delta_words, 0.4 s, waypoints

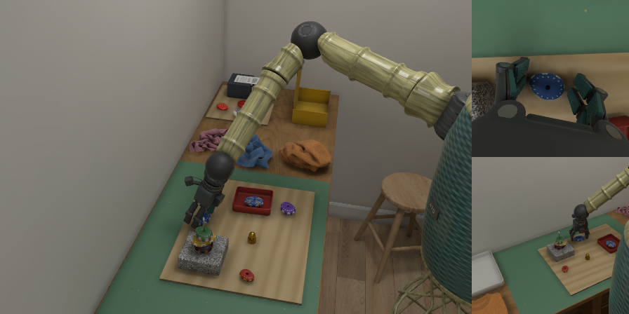R -85 1079 1285, -28 95 16, 50 0 87, 81. Camera 1112, 2 55 83, 100 -3 0

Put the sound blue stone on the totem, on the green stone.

R right 0 tipaway 0 close 27
